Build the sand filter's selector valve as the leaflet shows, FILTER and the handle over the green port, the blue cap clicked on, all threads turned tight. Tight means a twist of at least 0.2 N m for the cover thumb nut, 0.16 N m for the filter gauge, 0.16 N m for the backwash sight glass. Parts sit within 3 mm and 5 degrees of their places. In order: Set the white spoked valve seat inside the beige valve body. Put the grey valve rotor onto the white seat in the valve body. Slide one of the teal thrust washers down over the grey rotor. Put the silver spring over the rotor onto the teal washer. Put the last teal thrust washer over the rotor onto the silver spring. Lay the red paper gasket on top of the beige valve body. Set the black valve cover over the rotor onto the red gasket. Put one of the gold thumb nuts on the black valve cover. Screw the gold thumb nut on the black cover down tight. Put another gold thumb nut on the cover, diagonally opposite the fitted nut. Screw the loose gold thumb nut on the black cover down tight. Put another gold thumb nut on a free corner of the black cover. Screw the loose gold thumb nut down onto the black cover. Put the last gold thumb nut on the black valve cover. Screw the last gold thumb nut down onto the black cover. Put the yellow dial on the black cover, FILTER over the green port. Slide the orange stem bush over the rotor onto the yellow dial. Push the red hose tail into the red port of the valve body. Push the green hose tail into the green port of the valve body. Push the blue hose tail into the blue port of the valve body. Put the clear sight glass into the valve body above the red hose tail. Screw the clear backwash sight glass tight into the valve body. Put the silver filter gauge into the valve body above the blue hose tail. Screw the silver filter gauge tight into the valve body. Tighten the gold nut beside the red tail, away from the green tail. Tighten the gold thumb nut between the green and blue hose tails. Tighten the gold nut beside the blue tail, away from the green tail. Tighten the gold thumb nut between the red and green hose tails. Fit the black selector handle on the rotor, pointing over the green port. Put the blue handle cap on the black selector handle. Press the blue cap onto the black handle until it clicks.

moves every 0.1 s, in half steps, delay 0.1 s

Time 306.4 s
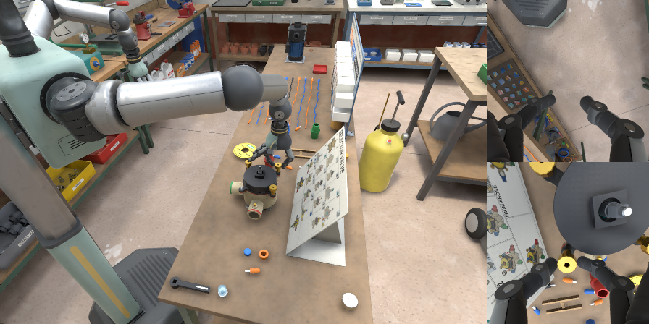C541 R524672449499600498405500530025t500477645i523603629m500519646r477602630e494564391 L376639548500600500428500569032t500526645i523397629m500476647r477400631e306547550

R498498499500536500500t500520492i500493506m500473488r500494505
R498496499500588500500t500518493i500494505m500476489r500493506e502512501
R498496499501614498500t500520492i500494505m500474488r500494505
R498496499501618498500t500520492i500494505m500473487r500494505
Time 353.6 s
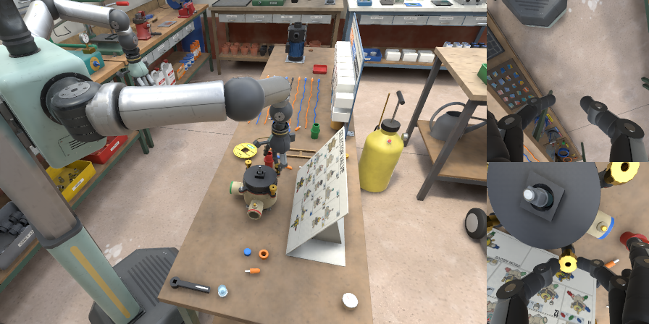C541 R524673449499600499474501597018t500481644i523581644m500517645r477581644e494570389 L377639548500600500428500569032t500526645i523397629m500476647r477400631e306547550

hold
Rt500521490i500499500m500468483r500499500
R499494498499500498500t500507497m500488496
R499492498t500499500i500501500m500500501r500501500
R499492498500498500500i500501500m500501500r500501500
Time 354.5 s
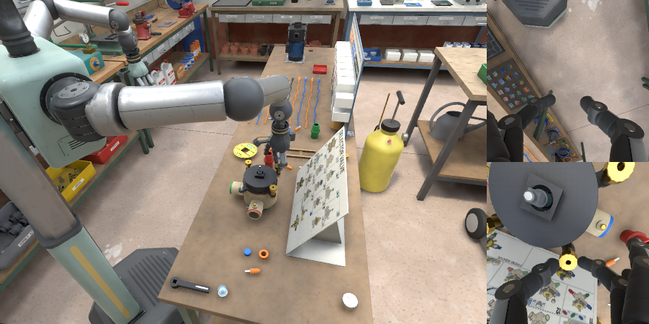C541 R524672449499600499473501596023t500479644i523582644m500520646r477581644e494569389 L376639548500600500428500569032t500526645i523397629m500476647r477400631e306547550

Rt500497500
Ri500505497m500502500r500505497
Rt500498501i500511493m500502501r500511493
Ri500512492m500502501r500512492
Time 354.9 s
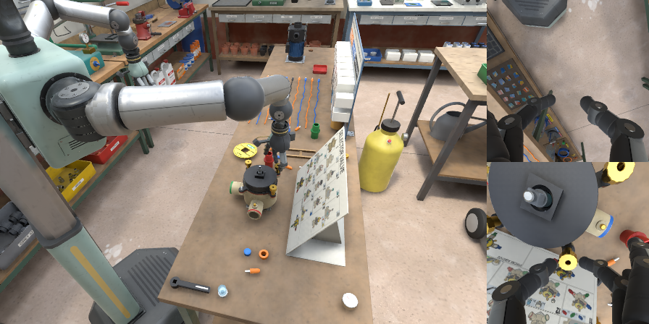C541 R524672449499600499473501596028t500476644i523583643m500522646r477583643e494569389 L376639548500600500428500569032t500526645i523397629m500476647r477400631e306547550

Rt500498501i500512492r500512492
R498500499i500512491r500512491
Ri500509493m500501500r500509493
Ri500506495r500506495
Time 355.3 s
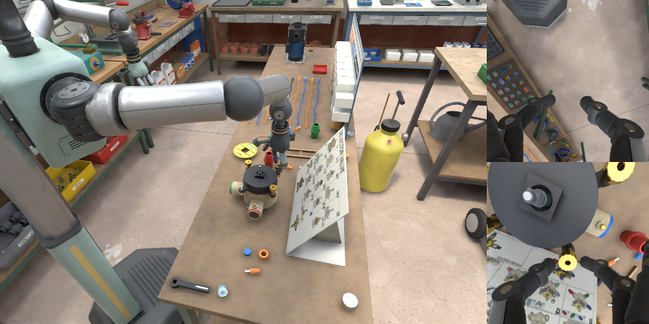C541 R524673449499600499473501596031t500475645i523598633m500524646r477598633e494570389 L376639548500600500428500569032t500526645i523397629m500476647r477400631e306547550

hold
Rr500502498
R498488485501506498500t500496500m500503500
R499470465500514494500m500504500
R500460438499522489500
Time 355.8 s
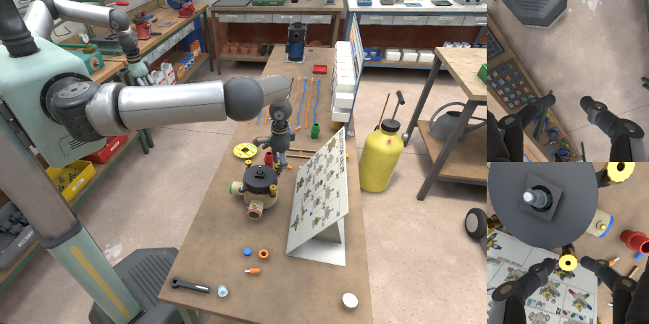C541 R524672448500600499475501597033t500474645i523602629m500525646r477602630e494569388 L376639549500600500428500569032t500526645i523397629m500476647r477400631e306547550

R502462414499530487500
R503476402501532488500
R502490403501532488500
R503496416501528490500
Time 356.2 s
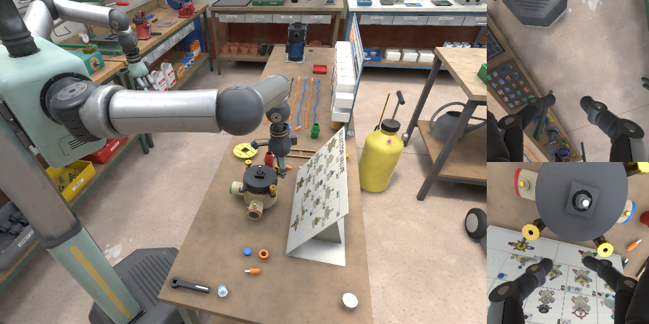C541 R525665431508600498495503600040t500471645i523602629m500528646r477603629e493567369 L376639548500600500428500569032t500526645i523397629m500476647r477400631e306547550

R503498433503522490500
R501500447502518492500
R499500456502514494500
R499498473499508496500
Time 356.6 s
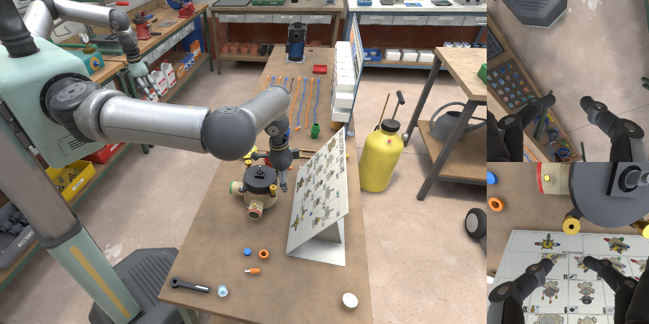C541 R526665416515599497513501599040t500471645i523602629m500528646r477603629e488569354 L377639548500600500428500569032t500526645i523397629m500476647r477400631e306547550

R499498487499504498500
hold
hold
hold
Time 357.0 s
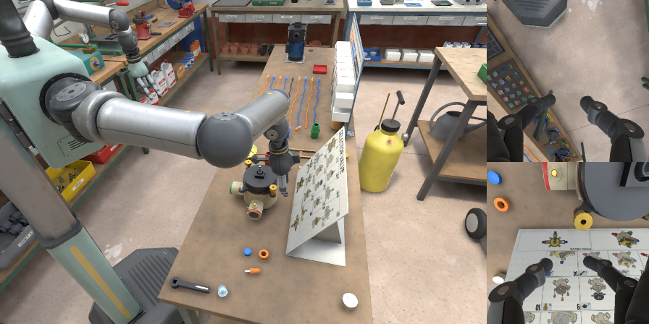C541 R527665412517598496517501599040t500471645i523602629m500528646r477603629e487570351 L376639548500600500428500569032t500526645i523397629m500476647r477400631e306547550

B502501500
B506503500
B512506500
B519509500
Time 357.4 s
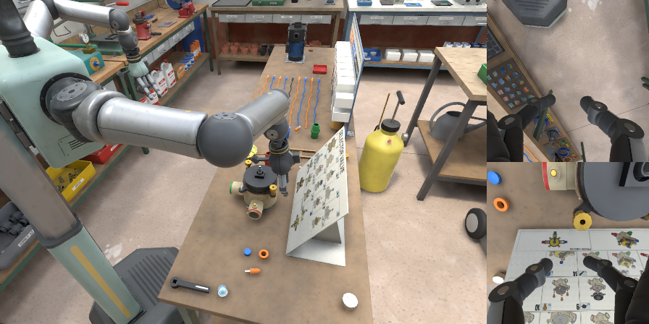C541 R527665413517598496517501599040t500471645i523602629m500528646r477603629e487570353 L377639549500600500428500569032t500526645i523397629m500476647r477400631e306547551

R499498504500500500500 B525512500
B532514500
B537517500
B542519500
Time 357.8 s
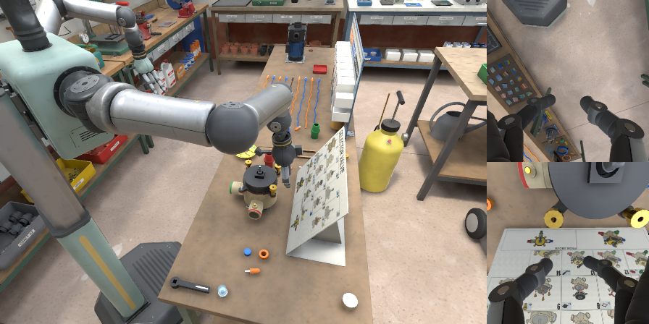C541 R530665424517599496517501599040t500471645i523602629m500528646r477603629e491570363 L381639560500600500428500569032t500526645i523397629m500476647r477400631e310548561

B546522500
B549523500
R496498501 B553525500
B556526500
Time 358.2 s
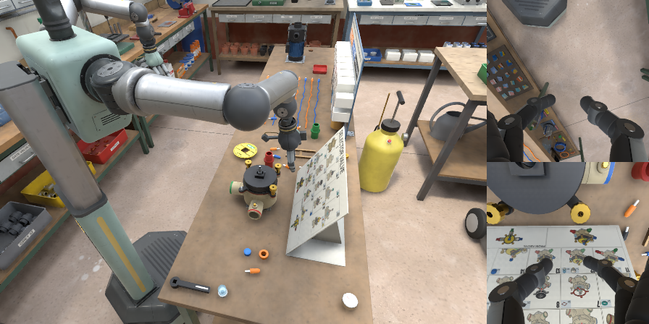C541 R537665444517599496517501599040t500471645i523602629m500528646r477603629e498570383 L387639580500600500428500569032t500526645i523397629m500476647r477400631e317547582

B557526500
B558527500
B559527500
B557527500
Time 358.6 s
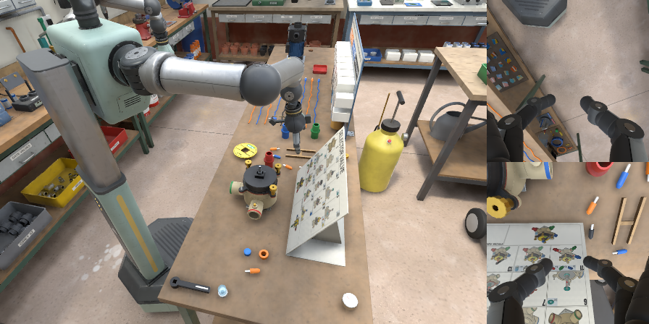C541 R546665470517599496517501599040t500471645i523602629m500528646r477603629e506570409 L396639606500600500428500569032t500526645i523397629m500476647r477400631e325547607

B557526500
B554525499
B552524500
B549523500
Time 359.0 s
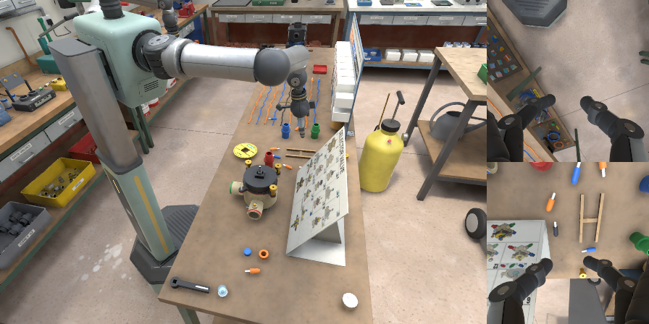C541 R554665495517598496517501599040t500471645i523602629m500528646r477603629e515570434 L405639632500600500428500569032t500526645i523397629m500476647r477400631e334547633

B544520500
B539518500
B533516500
B528513500
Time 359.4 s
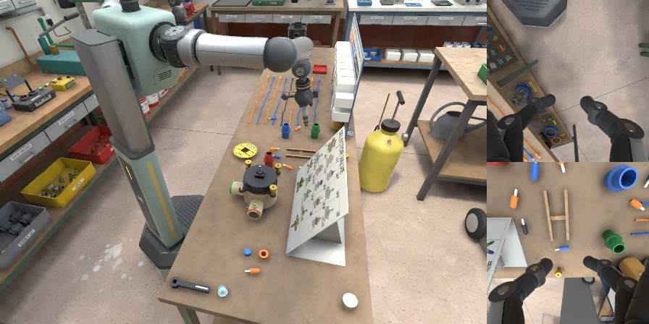C541 R562665516517599496517501599040t500471645i523602629m500528646r477603629e522570455 L412640653500600500428500569032t500526645i523397629m500476647r477400631e341547653

B523511500
B517508500
B510505500
hold
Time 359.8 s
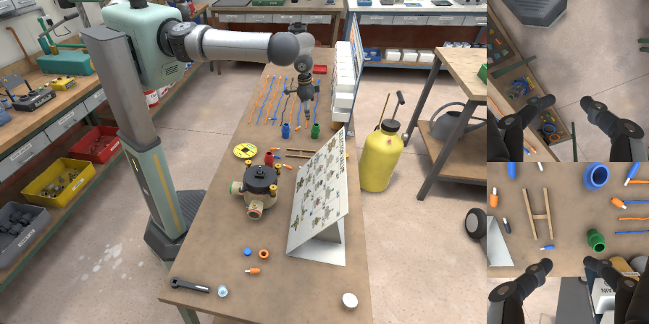C541 R565665527517598496517501599040t500471645i523602629m500528646r477603629e525570465 L415639663500600500428500569032t500526645i523397629m500476647r477400631e344547664

hold
hold
hold
hold
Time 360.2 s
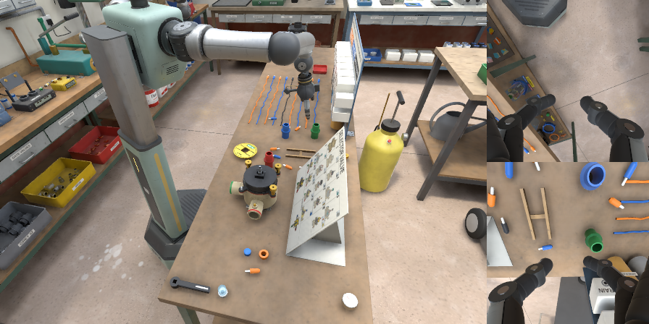C541 R565664527517598496517501599040t500471645i523602629m500528646r477603629e526570466 L415639663500600500428500569032t500526645i523397629m500476647r477400631e344547665

hold
hold
hold
hold
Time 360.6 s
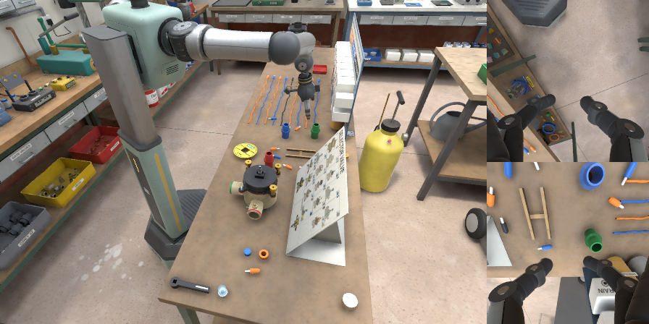C541 R565665528517599496517501599040t500471645i523602629m500528646r477603629e526570467 L416639664500600500428500569032t500526645i523397629m500476647r477400631e345547665

R501514471
R508530444
R521542427
R537546421
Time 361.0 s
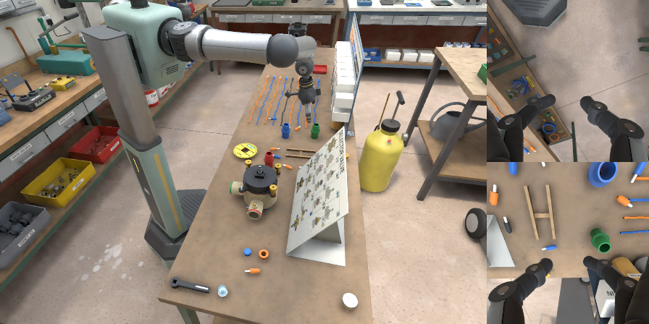C541 R566668522517599496517501599040t500471645i523602629m500528646r477603629e524571463 L415639664500600500428500569032t500526645i523397629m500476647r477400631e345547665

R556542426
R575536435
R588530448
R594526456
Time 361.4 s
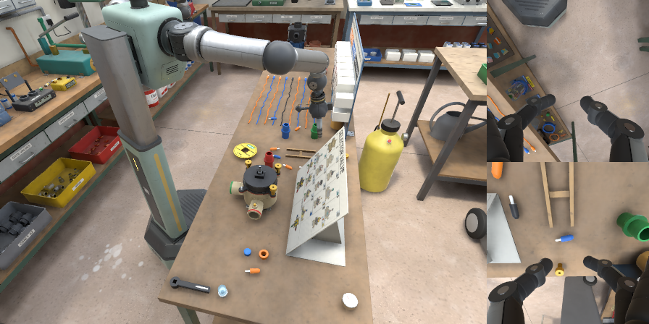C541 R578677506516599496517501599040t500471645i523602629m500528646r477603629e522574459 L415639664500600500428500569032t500526645i523397629m500476647r477400631e345547665

R591524461e528508559
R584524462e528510567
R570520471
R552522476
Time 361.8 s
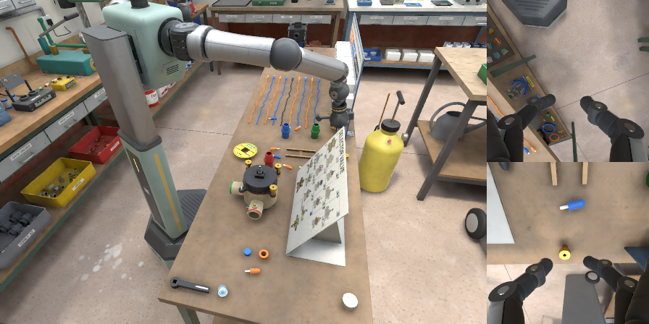C541 R598684497516599496517501599040t500471645i523602629m500528646r477603629e527576471 L416639664500600500428500569032t500526645i523397629m500476647r477400631e345548665

R529526485
R512528495
R502518499
hold
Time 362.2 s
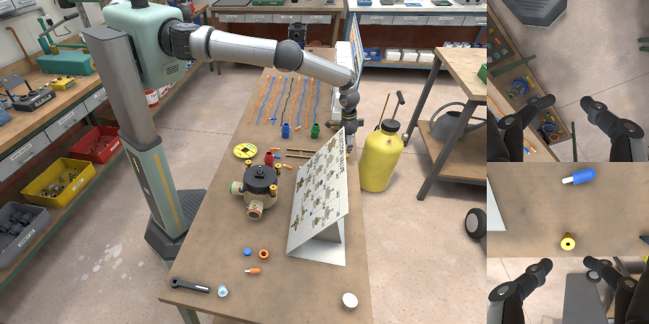C541 R606690494516599496517501599040t500471645i523602629m500528646r477603629e530581480 L416639664500600500428500569032t500526645i523397629m500476647r477400631e345548665

R496496501
hold
R496500501
R496516501
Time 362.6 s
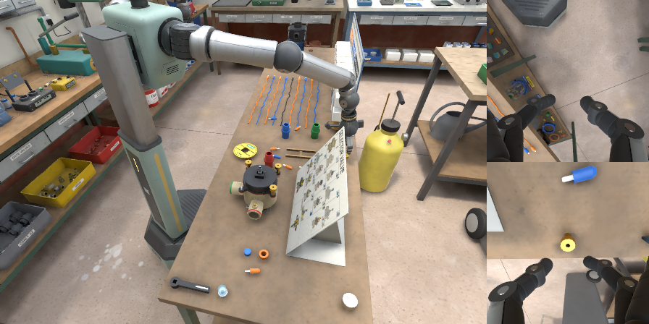C541 R606691494517599496517501599040t500471645i523602629m500528646r477603629e530582480 L415639664500600500428500569032t500526645i523397629m500476647r477400631e345548665

R496532501
R496540501
R496538499
R496528499
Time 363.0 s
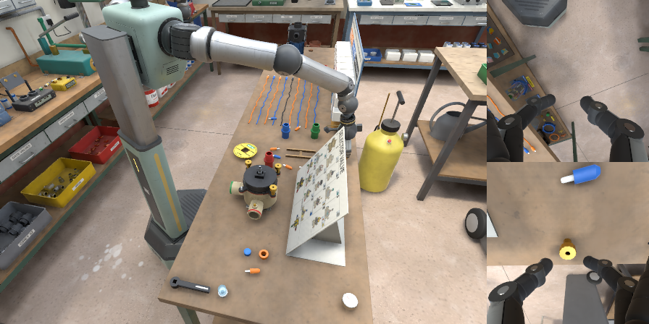C541 R606697494517599496517501598040t500471645i523602629m500528646r477603629e530586483 L416639664500600500428500569032t500526645i523397629m500476647r477400631e345548665

R496514499
R496504501
hold
hold
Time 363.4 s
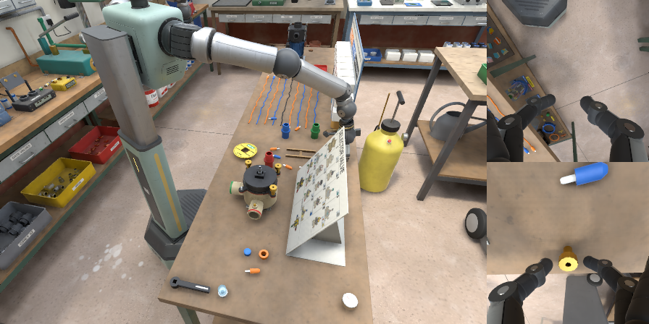C541 R606702494517599496517501599040t500471645i523602629m500528646r477603629e530589485 L416639664500600500428500569032t500526645i523397629m500476647r477400631e345548665

Rt500502500m500498500
R498498499t500506500m500495500
Rt500509500m500492500
Rt500511500m500489500
Rt500506500m500495500
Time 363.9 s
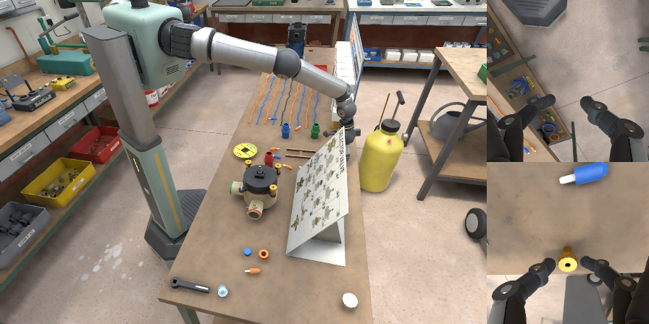C541 R606702494517599496517501599029t500476645i523602629m500523647r477603629e530589485 L416639664500600500428500569032t500526645i523397629m500476647r477400631e345548665

Rt500505500m500495500
Rt500503498m500495498r500499501
Rt500508497i500497502m500487496r500496504
Rt500512495i500494505m500481492r500494505
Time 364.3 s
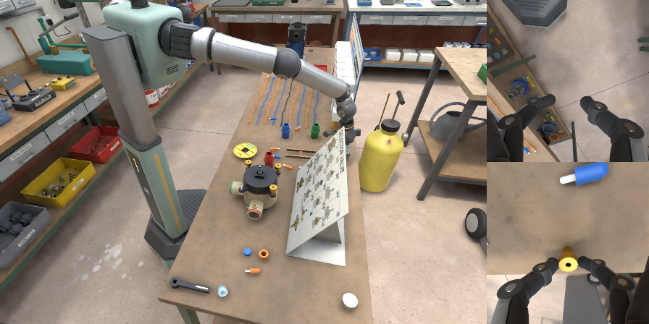C541 R606702494517599496517501599023t500479645i523602629m500520647r477602629e530589485 L415639664500600500428500569032t500526645i523397629m500476647r477400631e345548665

Rt500513495i500494505m500481492r500494505
Rt500514495i500494505m500481492r500494505
Ri500494505r500494505
Ri500493505r500493505
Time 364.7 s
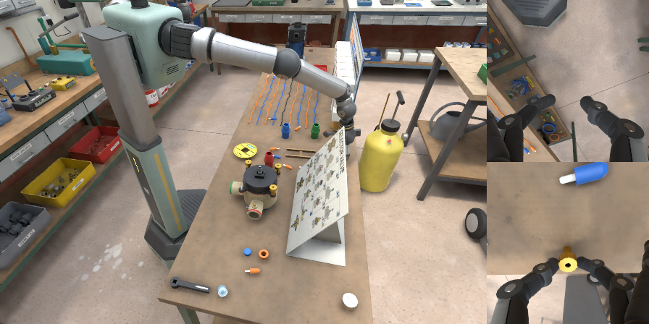C541 R606702494517599496517501599020t500480645i523596635m500518646r477596635e530589485 L416639664500600500428500569032t500526645i523397629m500476647r477400631e345548665

Ri500493505
hold
Ri500496503r500495503
Rr500494503
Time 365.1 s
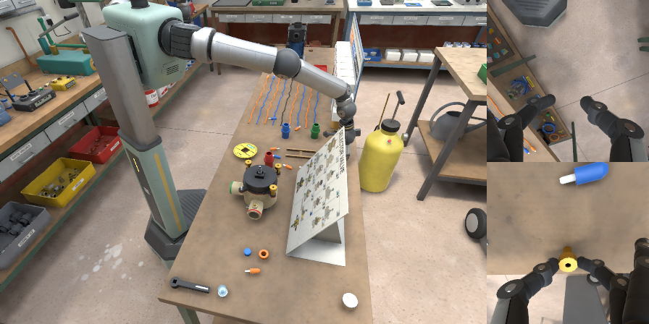C541 R606702494517599496517501599020t500480645i523589640m500518646r477589639e530589485 L416639664500600500428500569032t500526645i523397629m500476647r477400631e345548665

Ri500499500
R498494499i500501499r500495502
R498484499r500495502
R496472499r500495502
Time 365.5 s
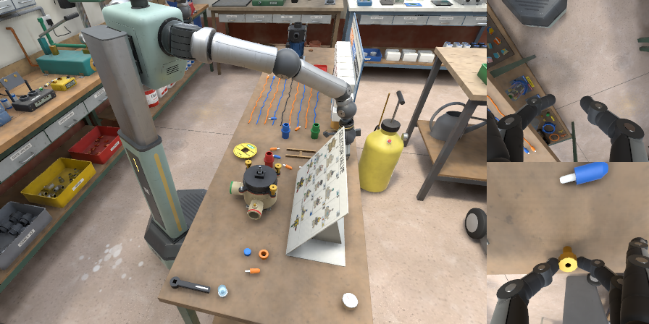C541 R606701494517599496517501599020t500480645i523585643m500518646r477582643e530589485 L416639664500600500428500569032t500526645i523397629m500476647r477400631e345548665

R496458499
R494446500
R496440501
R496444501
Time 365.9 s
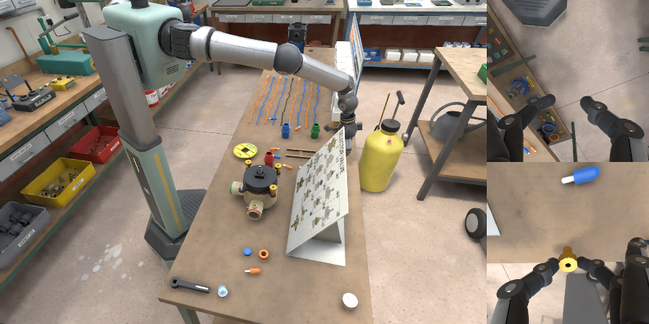C541 R606692494517598496517501599020t500480645i523584643m500518646r477579644e530584481 L416639664500600500428500569032t500526645i523397629m500476647r477400631e345548665

R496466499
hold
R498498499
hold
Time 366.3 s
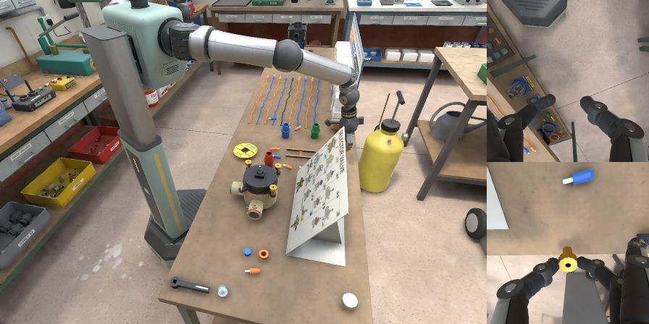C541 R606687494517599496517501599020t500480645i523584643m500518646r477579644e529580478 L415639664500600500428500569032t500526645i523397629m500476647r477400631e345548665

R493494502500496500500
R471482517497474503500
R448470532492450506500e497468479
R433460545492434508500
